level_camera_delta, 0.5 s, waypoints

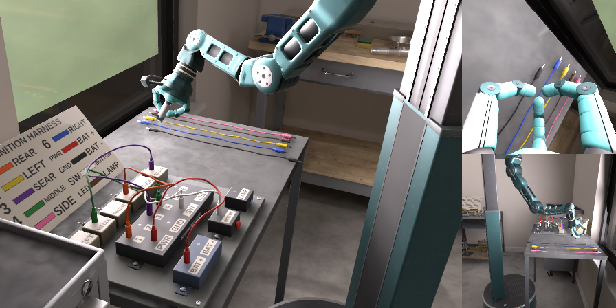R -169 533 1257, -38 86 33, 24 -25 94, 14, tips 0 -15 137, 13 8 136, -13 7 137. Base. Camera 1397, 3 46 89, 100 -6 0

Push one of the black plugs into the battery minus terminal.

R495512505500496501501t500500500i500500500m500500500 B500500500
